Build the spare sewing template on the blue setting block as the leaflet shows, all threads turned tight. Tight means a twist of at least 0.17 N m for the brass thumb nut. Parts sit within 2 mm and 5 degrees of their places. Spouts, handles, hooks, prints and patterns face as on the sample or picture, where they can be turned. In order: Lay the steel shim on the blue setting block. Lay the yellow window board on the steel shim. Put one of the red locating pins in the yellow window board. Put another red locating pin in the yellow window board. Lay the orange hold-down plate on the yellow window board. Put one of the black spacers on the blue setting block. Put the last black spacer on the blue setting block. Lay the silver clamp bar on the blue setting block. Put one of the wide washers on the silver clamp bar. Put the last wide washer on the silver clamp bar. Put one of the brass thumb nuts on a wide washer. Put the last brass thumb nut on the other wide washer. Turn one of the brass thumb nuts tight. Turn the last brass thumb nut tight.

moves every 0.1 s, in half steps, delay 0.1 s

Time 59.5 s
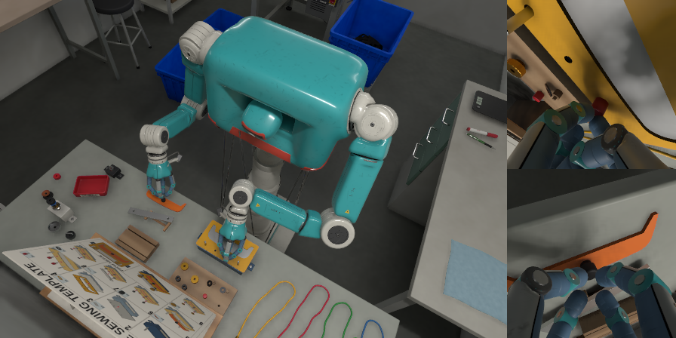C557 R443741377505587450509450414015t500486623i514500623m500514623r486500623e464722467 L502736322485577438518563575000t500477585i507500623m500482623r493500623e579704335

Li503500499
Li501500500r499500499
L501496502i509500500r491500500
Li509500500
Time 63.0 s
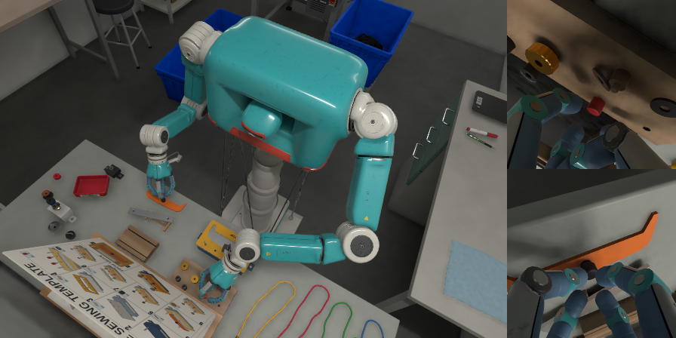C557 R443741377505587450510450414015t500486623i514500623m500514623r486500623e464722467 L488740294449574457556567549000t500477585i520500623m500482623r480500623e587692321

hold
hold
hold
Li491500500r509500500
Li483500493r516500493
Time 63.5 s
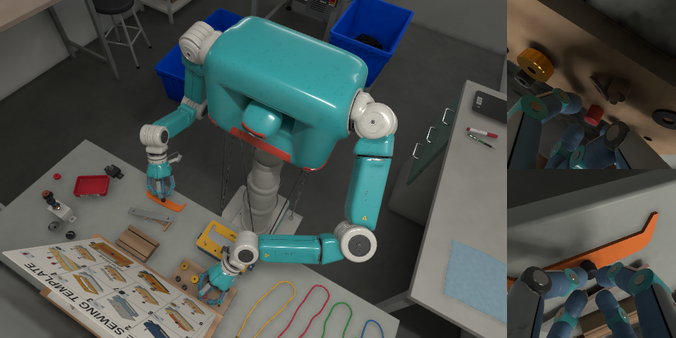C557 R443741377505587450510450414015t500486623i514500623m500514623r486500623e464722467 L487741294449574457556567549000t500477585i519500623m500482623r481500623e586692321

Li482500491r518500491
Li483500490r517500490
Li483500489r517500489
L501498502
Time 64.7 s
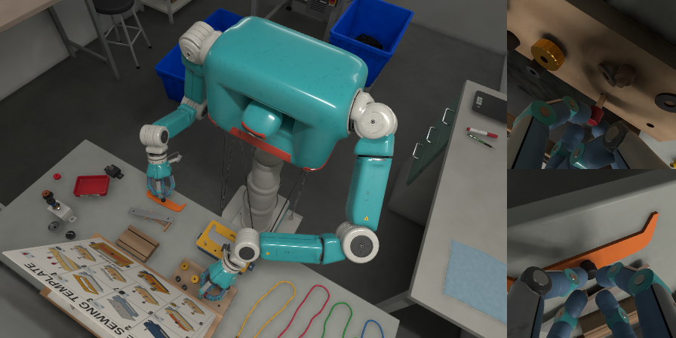C557 R443741377505587450510450414015t500486623i514500623m500514623r486500623e464722467 L488735296449574457556567549000t500477585i510500620m500482623r490500620e588690319

L511478583504506495500
L515488598505508494500
L515490598505508494500
L512492588504506495500
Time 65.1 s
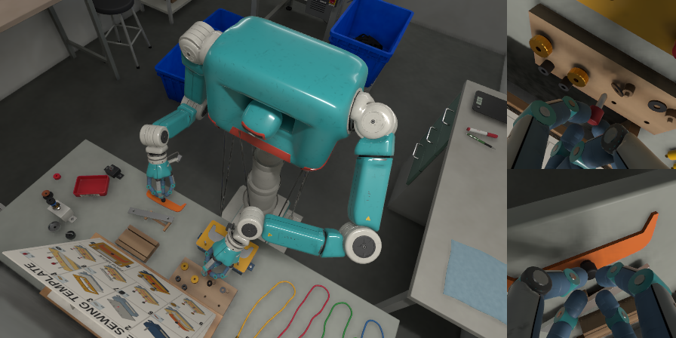C557 R443741377505587450510450414015t500486623i514500623m500514623r486500623e464722467 L491730314450577461561563548000t500477585i510500620m500482623r490500620e588692321

L510498575505506496500e491512511
L508506549503506498500
L504514522
L500512507502502499500
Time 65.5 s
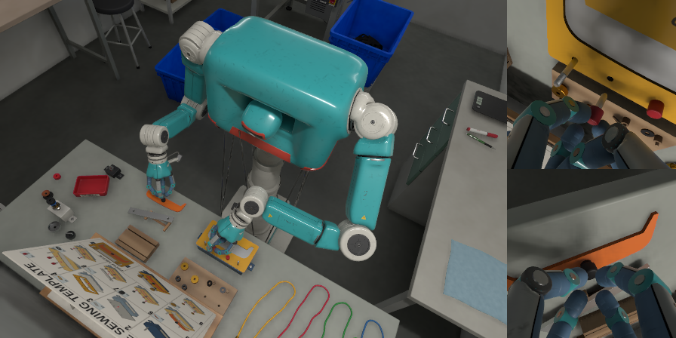C557 R443741377505587450510450414015t500486623i514500623m500514623r486500623e464722467 L492731327450579465564561547000t500477585i510500620m500482623r490500620e588695323

hold
hold
hold
L501498502497500502500
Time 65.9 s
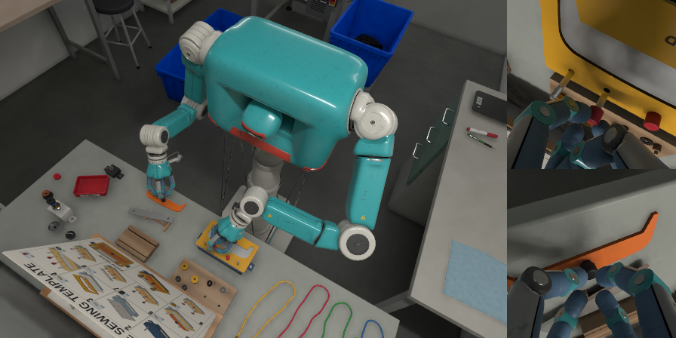C557 R443741377505587450510450414015t500486623i514500623m500514623r486500623e464722467 L492733327450580466565560547000t500477585i510500620m500482623r490500620e587695323

L501500502494500505500
L501502502492500506500
L501500502492500506500
L501500502
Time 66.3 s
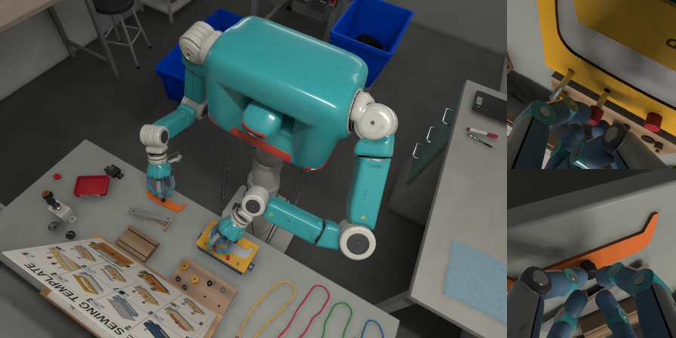C557 R443741377505587450510450414015t500486623i514500623m500514623r486500623e464722467 L492733327447576462562565543000t500477585i510500620m500482623r490500620e589696324

hold
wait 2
L501500502
L501504502
L502508499
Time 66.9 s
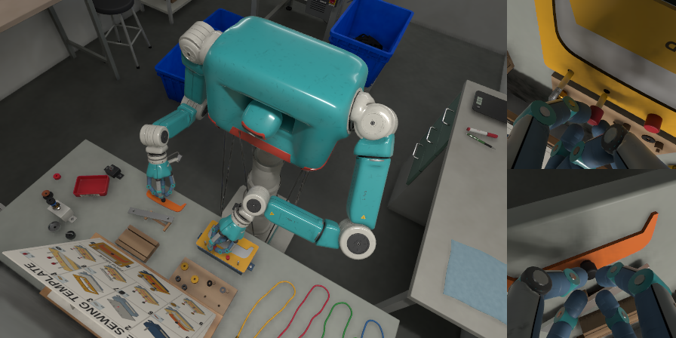C557 R443741377505587450510450414015t500486623i514500623m500514623r486500623e464722467 L492734327447576462562565543000t500477586i510500620m500482623r490500620e589697325

L500510500
L501510502
L501510502
L501508502
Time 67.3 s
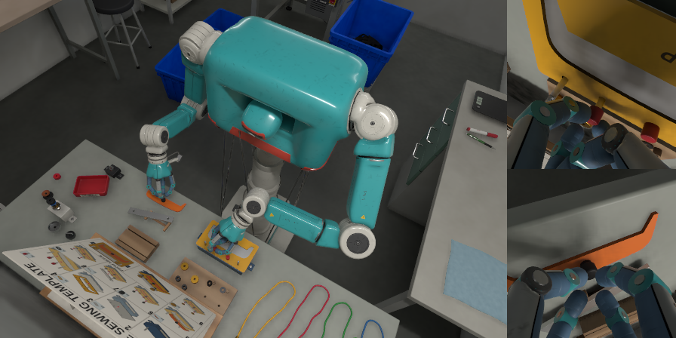C557 R443741377505587450510450414015t500486623i514500623m500514623r486500623e464722467 L492736327447575461562566543000t500477585i510500620m500482623r490500620e590698326

L501510502
L500512500
L500512500500498500500
hold
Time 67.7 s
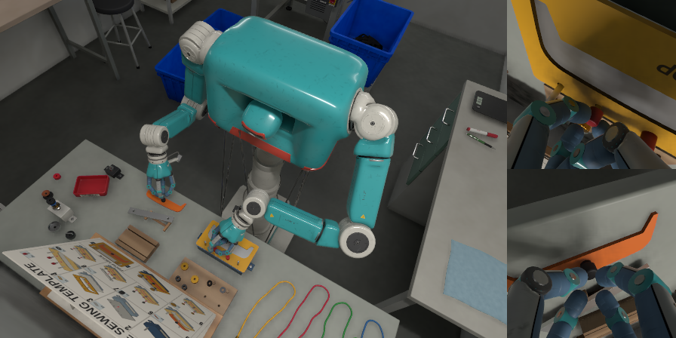C557 R443741377505587450510450414015t500486623i514500623m500514623r486500623e464722467 L492738327447575461562566543000t500477585i510500620m500482623r490500620e590699326

L501502502500500500500
L503498500
L503496500
L500496500
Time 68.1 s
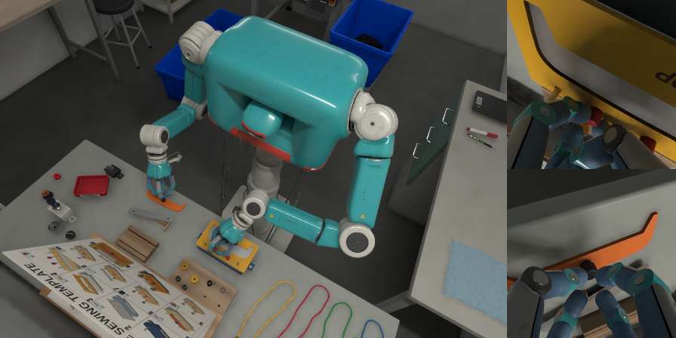C557 R443741377505587450510450414015t500486623i514500623m500514623r486500623e464722467 L492738327447575461562566543000t500477585i510500620m500482623r490500620e590699326

hold
hold
Li496500496r504500496
Li509500499r492500499
Lr491500499
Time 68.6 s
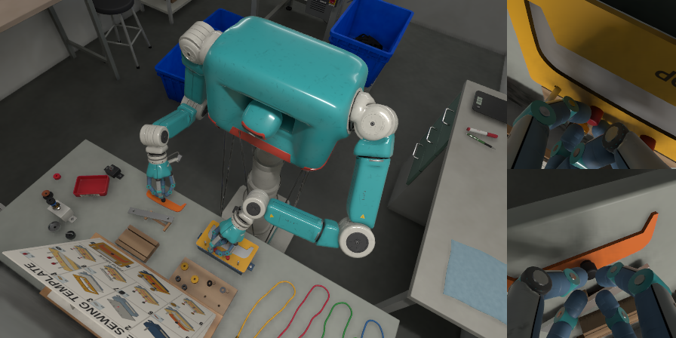C557 R443741377505587450510450414015t500486623i514500623m500514623r486500623e464722467 L492738327447575461562566543000t500477585i511500620m500482623r489500620e590699326

Li509500499r491500499
Li507500502r492500502
Li502500503r498500503
Li499500503r501500503
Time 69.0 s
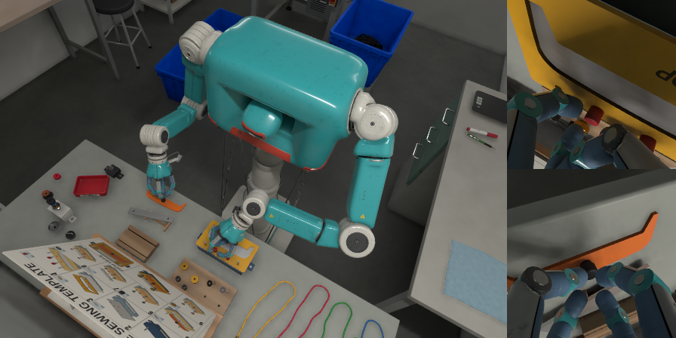C557 R443741377505587450510450414015t500486623i514500623m500514623r486500623e464722467 L492738327447575461562566543000t500477585i520500620m500482623r480500619e590699326

Li498500502r502500502
Lr502500502
Li499500501
hold
hold
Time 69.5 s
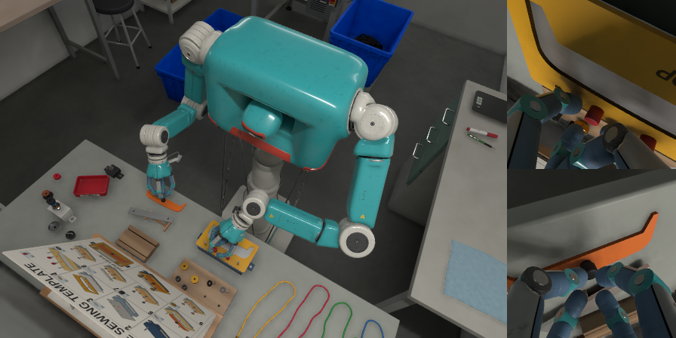C557 R443741377505587450510450414015t500486623i514500623m500514623r486500623e464722467 L492738327447575461562566543000t500477585i519500623m500482623r481500623e590699326

L501490502
L501484502
L500480500
L500482500
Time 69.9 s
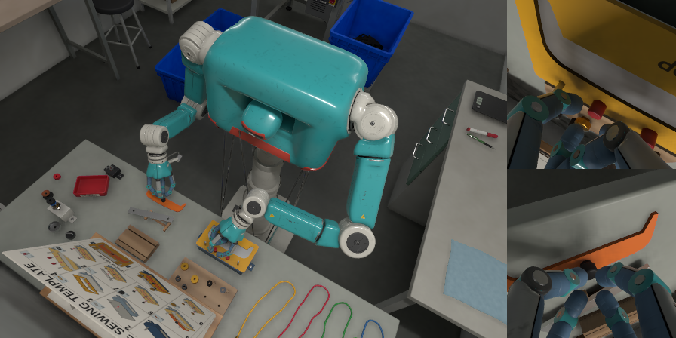C557 R443741377505587450510450414015t500486623i514500623m500514623r486500623e464722467 L492736327447575461562566543000t500477585i519500623m500482623r481500623e590698326

hold
L501494502
hold
hold
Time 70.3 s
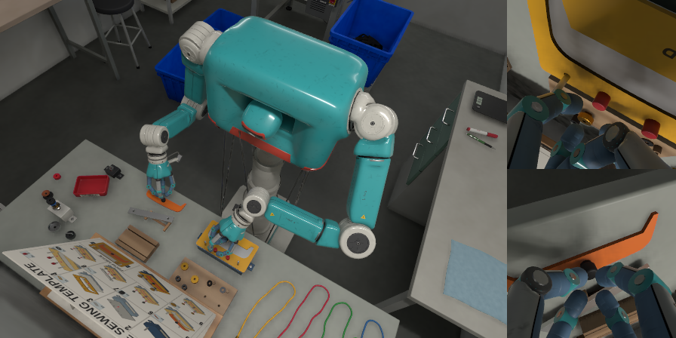C557 R443741377505587450510450414015t500486623i514500623m500514623r486500623e464722467 L492734327447575461562566543000t500477585i519500623m500482623r481500623e589698325

Li491500500r509500500
hold
Li491500500r509500500
Li493500499r507500499
hold
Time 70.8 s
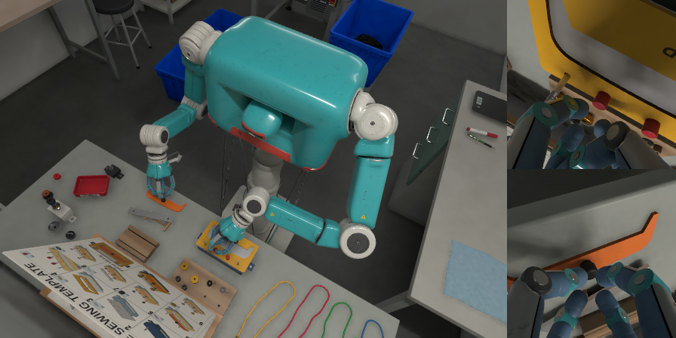C557 R443741377505587450510450414015t500486623i514500623m500514623r486500623e464722467 L492735327447575461562566543000t500477585i510500624m500482623r490500624e589698325

hold
Li499500500
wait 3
L500500500
L500506500
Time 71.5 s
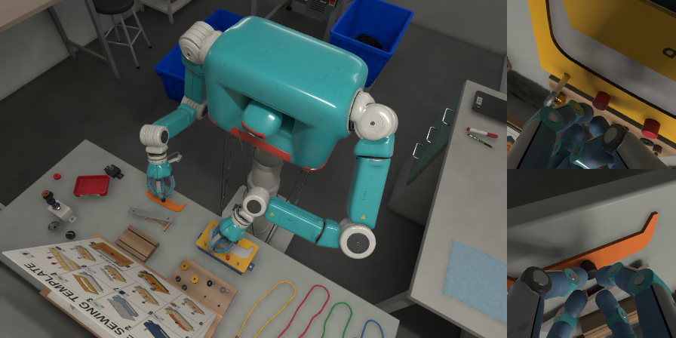C557 R443741377505587450510450414015t500486623i514500623m500514623r486500623e464722467 L492735327447575461562566543000t500477585i507500623m500482623r493500623e589698325

L501508502e502500499
L501508502e502500499
L500510500e501502502
L500510500i499500500e502504503
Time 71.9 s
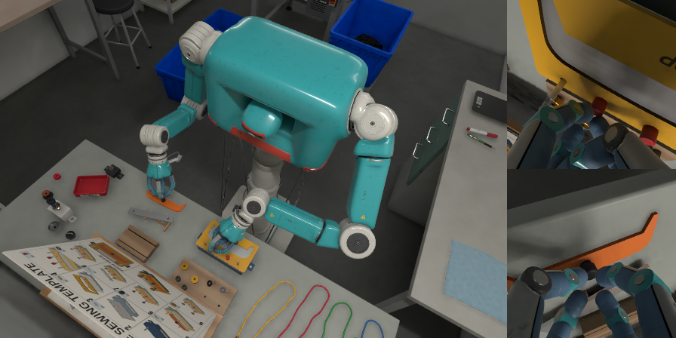C557 R443741377505587450509450414015t500486623i514500623m500514623r486500623e464722467 L492736327447575461562566543000t500477585i507500623m500482623r493500623e590698326

L501512502e502504503
Lr501500501
L503510500
L503506500i501500501r502500501
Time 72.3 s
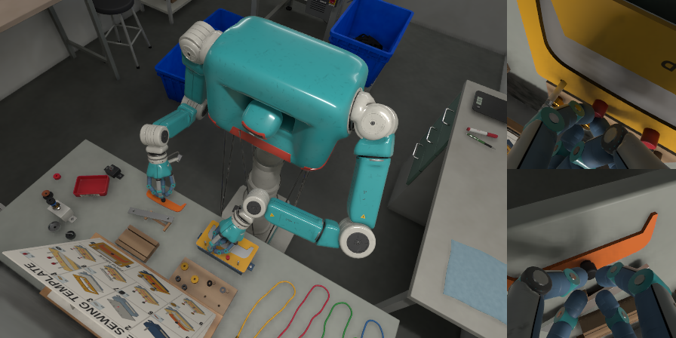C557 R443741377505587450510450414015t500486623i514500623m500514623r486500623e464722467 L492737327446574461561567542000t500477585i506500623m500482623r493500623e590698326

L500498500500500500500r502500500
hold
Lr500500499
L500500500502500499500i500500499r499500498
Li499500499r498500498
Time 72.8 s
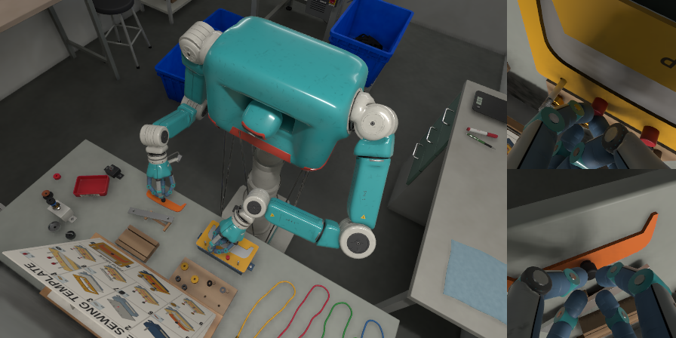C557 R443741377505587450510450414015t500486623i514500623m500514623r486500623e464722467 L492736327446574461561567542000t500477585i507500624m500482623r494500624e590698325

L500500500r499500498
L501500502i509500500r491500500
Lr491500500
Li509500500r490500501
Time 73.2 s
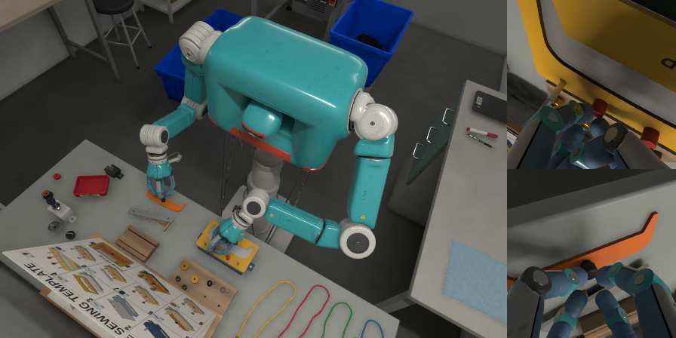C557 R443741377505587450510450414015t500486623i514500623m500514623r486500623e464722467 L492737327446575461562566543000t500477586i509500622m500482623r489500622e590698326

Li510500500r493500501
hold
Li504500501
hold
